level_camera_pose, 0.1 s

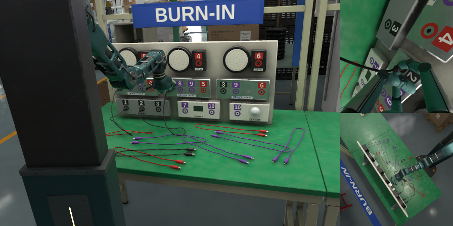R -44 493 1471, 22 67 71, 19 -75 64, 22, tips 0 30 106, 12 7 149, -13 7 149. Base. Camera 676, -3 39 92, 100 7 0
R489623618522567571519425564022t500500500i500500500m500500500 B500500500

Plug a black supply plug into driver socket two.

R489623617522567571519425564008i480488487m521488486
